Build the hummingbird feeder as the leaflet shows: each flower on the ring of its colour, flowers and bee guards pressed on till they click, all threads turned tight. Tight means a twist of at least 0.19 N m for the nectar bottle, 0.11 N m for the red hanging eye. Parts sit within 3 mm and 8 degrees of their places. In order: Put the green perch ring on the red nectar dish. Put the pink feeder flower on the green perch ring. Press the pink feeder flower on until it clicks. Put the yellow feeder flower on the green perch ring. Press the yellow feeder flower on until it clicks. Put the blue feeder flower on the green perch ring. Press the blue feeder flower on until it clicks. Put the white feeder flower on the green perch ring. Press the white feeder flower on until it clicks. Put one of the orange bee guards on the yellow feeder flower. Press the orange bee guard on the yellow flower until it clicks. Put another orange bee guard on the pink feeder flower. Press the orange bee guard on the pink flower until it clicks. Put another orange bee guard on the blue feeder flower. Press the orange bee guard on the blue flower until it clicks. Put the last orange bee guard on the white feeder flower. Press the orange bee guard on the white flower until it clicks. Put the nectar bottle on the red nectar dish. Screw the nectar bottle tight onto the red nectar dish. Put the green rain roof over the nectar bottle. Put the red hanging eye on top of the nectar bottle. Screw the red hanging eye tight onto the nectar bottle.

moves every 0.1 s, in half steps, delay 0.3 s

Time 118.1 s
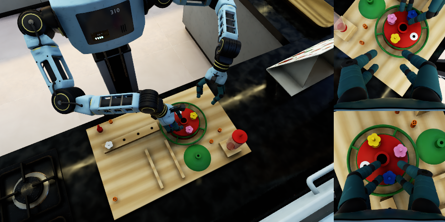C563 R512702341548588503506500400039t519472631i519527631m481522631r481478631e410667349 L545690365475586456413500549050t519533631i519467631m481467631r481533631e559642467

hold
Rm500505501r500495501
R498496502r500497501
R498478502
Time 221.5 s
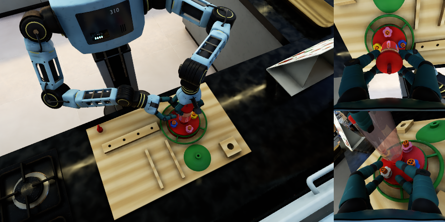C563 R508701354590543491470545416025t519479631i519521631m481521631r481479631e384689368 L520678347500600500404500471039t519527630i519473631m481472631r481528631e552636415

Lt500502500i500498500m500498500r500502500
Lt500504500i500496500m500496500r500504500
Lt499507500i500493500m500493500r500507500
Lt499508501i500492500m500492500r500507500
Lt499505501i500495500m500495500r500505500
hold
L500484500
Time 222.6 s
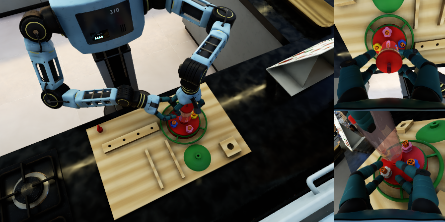C563 R508701354590543491470545416025t519479631i519521631m481521631r481479631e384689368 L520677347500600500404500472057t518536631i519464631m481464631r481536631e552636415

hold
hold
hold
L501482492496502501500t500494500i500506500m500506500r500494500
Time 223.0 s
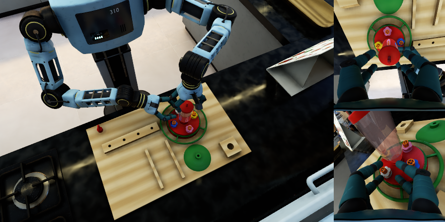C563 R508701354590543491470545416025t519479631i519521631m481521631r481479631e384689368 L520671347500600500404500472057t518536631i519464631m481464631r481536631e552633414

L504468484490504501500t500497500i500504500m500504500r500496500
L510478467478510499500t500489498i500517497m500517497r500483497
L515502451466514499500t500495500i500505500m500505500r500495500
L518522442460516499500t500495500i500504500m500504500r500496500
L520532438456518498500t500495499i500508499m500508499r500493499
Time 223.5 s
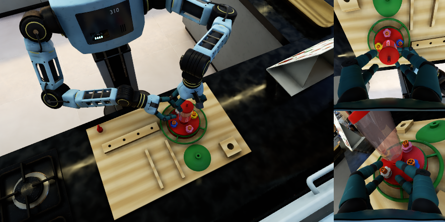C563 R508701354590543491470545416025t519479631i519521631m481521631r481479631e384689368 L520668345500600497404499473049t518533631i519468631m481467631r481532631e552632414

L521534436454518498500t500486496i500521493m500522493r500479494
L521536436454520498500t500496499i500505499m500505499r500495499
L521534436452520500500t500504502i500493502m500493502r500507502
L521534436452520500500
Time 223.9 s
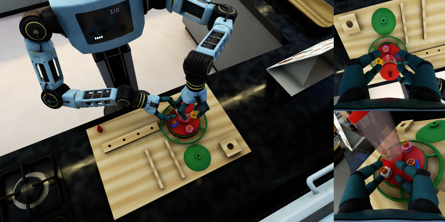C563 R508701354590543491470545416025t519479631i519521631m481521631r481479631e384689368 L523671335499597475402495483031t518525630i519477630m481477630r481523630e553634417

L521536436452518500500
L520538438454518498500
L520542442454518498500
L519548448452518498500
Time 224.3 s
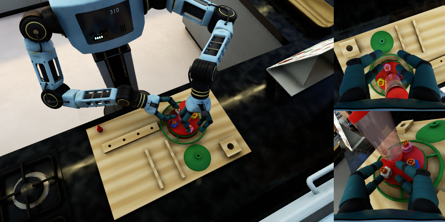C563 R508701354590543491470545416025t519479631i519521631m481521631r481479631e384689368 L527676324495587452400492496033t518525631i519477630m481477631r481524630e555639421

L516556454452520500500
Rm500520501 L515562462452520500500
L514568470454520500500
L513574476454518500500e490542515
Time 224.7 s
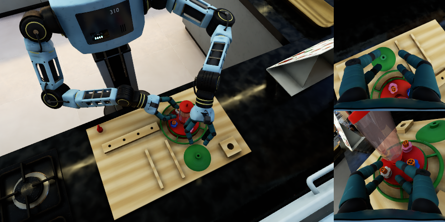C563 R508701354590543491470545416025t519479631i519521631m481521631r481479631e384689368 L530683314489573432401493508035t518526631i519475631m481475631r481526631e555645425

Rm500520502 L511572481458516498500
L508564487466512498500
L507546491476506499500
L505530495488502498500
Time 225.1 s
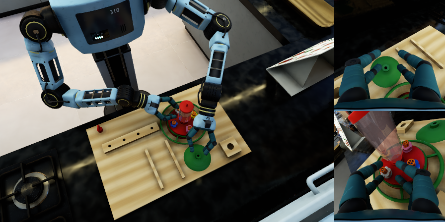C563 R508701354590543491470545416025t519479631i519521631m481521630r481479631e384689368 L532694308480553418402496521035t518526631i519474631m481474631r481526631e554653428

Rm500519503
hold
L498502500
hold
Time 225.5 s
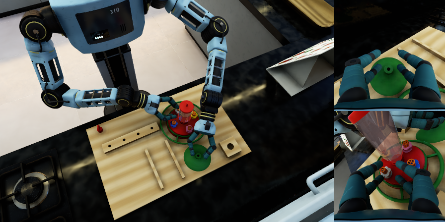C563 R508701354590543491470545416025t519479631i519521631m481521630r481479631e384689368 L533701306477542412403500525035t518526631i519474631m481474631r481526631e552657428

hold
L498512498
L498522498
L498522498
Rm500519503 L498514498
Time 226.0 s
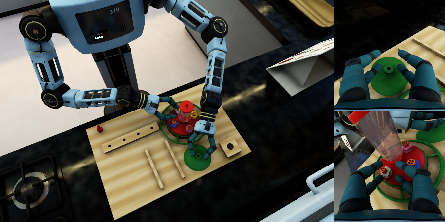C563 R508701354590543491470545416025t519479631i519521631m481521631r481479631e384689368 L533701306477542412403500525035t518526631i519474631m481474631r481526631e552657428

hold
hold
hold
hold
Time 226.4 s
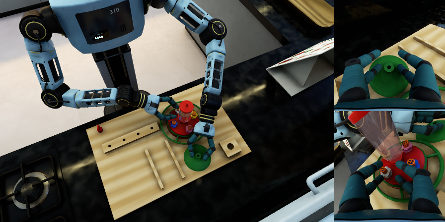C563 R508701354590543491470545416025t519479631i519521631m481521631r481479631e384689368 L533704306477542412403500525035t518526631i519474631m481474631r481526631e551659427

L498502500t500488500i500511500m500512500r500489500
hold
L500504500t500495500i500505500m500505500r500494500
Lt500497498i500506498m500506498r500494498
L498502500t500495497i500509496m500511495r500489496
Lt500491496i500515494m500517493r500484494
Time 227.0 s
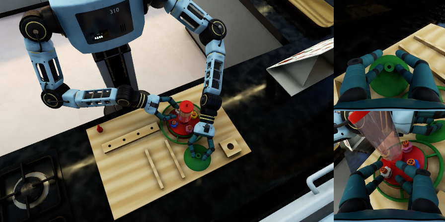C563 R508701354590543491470545416025t519479631i519521631m481521631r481479631e384689368 L533705306477542412403500525026t518520632i519479631m481479631r481522631e550660427

Li500512495
L498500500i500507497m500515494
L498498500i500502499
Rm500518502 Lt500501501i500498501m500511496r500489496
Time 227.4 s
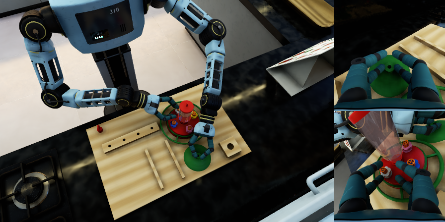C563 R508701354590543491470545416025t519479631i519521631m481521631r481479631e384689368 L533705306477542412403500525005t518512629i519490628m481483631r481518631e550660427

L498496500t500506503i500490504m500503499r500497499
Lt500505502i500493503m500506498r500494498
Lt500499500i500501500m500512496r500488496
L500492502t500494497i500508496m500516494r500485494
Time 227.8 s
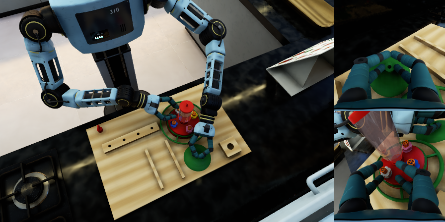C563 R508701354590543491470545416025t519479631i519521631m481521631r481479631e384689368 L533705306477542412403500525000t518509628i519495626m481483630r481518631e550660427

L503466510
L507434521500502500500i500505498m500515494
L513404540500506500500t500499500r500486495
Rm500519503 L519386557500508500500t500505502i500493503m500506498r500495499
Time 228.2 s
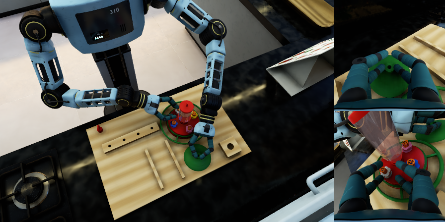C563 R508701354590543491470545416025t519479631i519521631m481521631r481479631e384689368 L533704306477542412403500525002t518510629i519492628m481483631r481518630e551659427

L523376568500510500500t500507503i500491504m500503499r500498500
L525372572500512500500t500504501i500494502m500506498r500495498
L523370570500512500500t500498499i500503499m500512496r500488496
Rm500519502 L519372571500512502500t500494497i500509496m500516494r500485494
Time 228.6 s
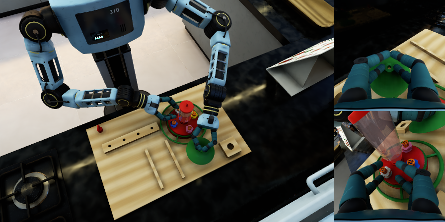C563 R508701354590543491470545416025t519479631i519521631m481521631r481479631e384689368 L535692311476542413404501527000t518509628i519494627m481483631r481517630e556652434

L502380577500514502500
L481390584500514500500t500497499
L444420587500514500500i500502499
L414450587500514500500t500501501i500498501m500511496r500490497
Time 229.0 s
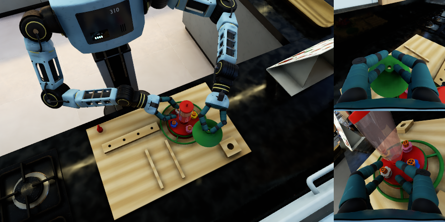C563 R508701354590543491470545416025t519479631i519521631m481521631r481479631e384689368 L540671323471542414405501532003t518511628i519492628m481483631r481517630e560644446

L397478579500514500500t500506503i500490504m500503499r500498500
L398498567500512500500t500505502i500493503m500506498r500495499
L423522546t500499500i500501500m500512496r500489496
L454538526502506502500t500494497i500508496m500516494r500485494
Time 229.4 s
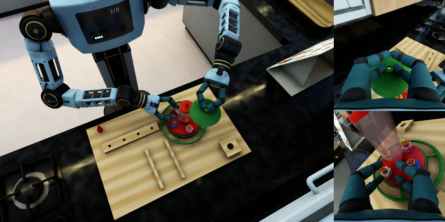C563 R508701354590543491470545416025t519479631i519521631m481521631r481479631e384689367 L534656337465542416408501538000t518509628i519495626m481483631r481517630e561636459

L479536509
Rm500518502 L492524503t500497499m500515494
Li500502499
Lt500505502i500493503m500506498r500495499
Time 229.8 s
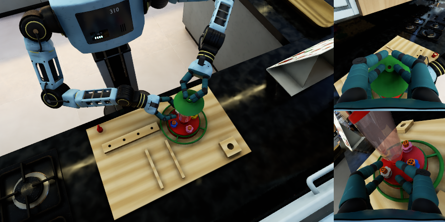C563 R508701354590543491470545416025t519479631i519521631m481521631r481479631e384689367 L521658346462542418409501542002t518510629i519492628m481483631r481517630e560634465

Lt500507503i500491504m500503499r500498500
Lt500504501i500494502m500506498r500495498
Lt500498499i500503499m500512496r500488496
Lt500494497i500509496m500516494r500485494
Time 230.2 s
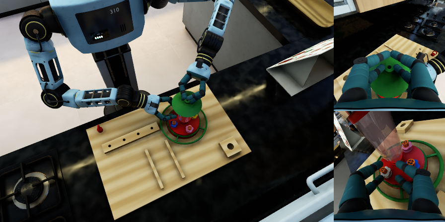C563 R508701354590543490470545416025t519479631i519521631m481521631r481479631e384689367 L520661347461542418410500543000t518509628i519494627m481483631r481517630e560634465

hold
Rm500519502 Lm500515494
Lt500499500i500502499
L496500499
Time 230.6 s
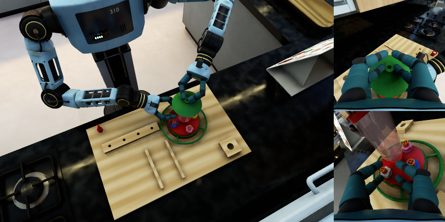C563 R508701354590543490470545416025t519479631i519521631m481521631r481479631e384689367 L520661347461542418410500544003t518511628i519492628m481483631r481517630e560634465

L497504496
L497508494
L499514494
L499516496
L498514500
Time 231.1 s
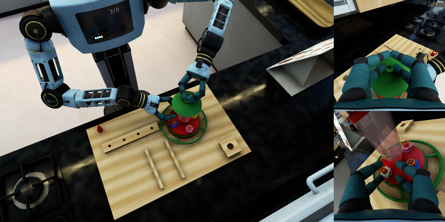C563 R508701354590543490470545416025t519479631i519521631m481521631r481479631e384689367 L520661346461542418410500544000t518509628i519495626m481483631r481517630e560634465

L498508500
hold
hold
L498500500
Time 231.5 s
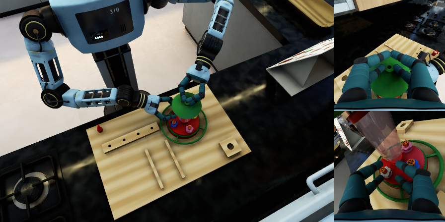C563 R508701354590543490470545416025t519479631i519521631m481521631r481479631e384689367 L520664346460542418410500544000t518509628i519495626m481483631r481517630e560635464

L498508500
L498518500
L498524500
L498526500
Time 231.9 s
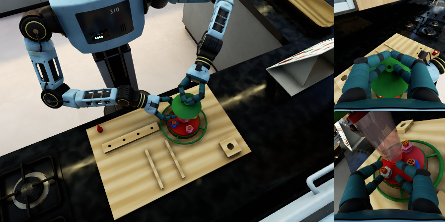C563 R508701354590543490470545416025t519479631i519521631m481521631r481479631e384689367 L520664346461542418410500544000t518509628i519495626m481483631r481517630e560635464

L498518500
L498510500
hold
hold
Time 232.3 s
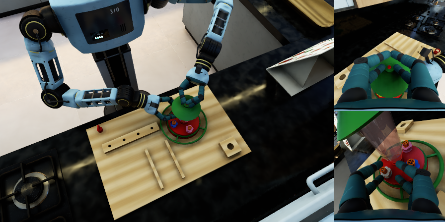C563 R508701354590543490470545416025t519479631i519521631m481521631r481479631e384689367 L520668346461542418410500544000t518509628i519495626m481483631r481517630e560636464

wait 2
Lt500504501i500496501m500509496r500492497
Lt500512503i500485504m500497499r500503500
Lt500518503i500478505m500490500r500510501
Lt500515502i500481504m500489501r500511501
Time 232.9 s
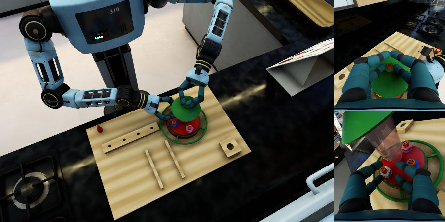C563 R508701354590543490470545416025t519479631i519521631m481521631r481479631e384689367 L520669346461542418410500544000t518509628i519495626m481483631r481517630e560637464

Lm500490501
Lm500495500
Lr500501500
L498496500
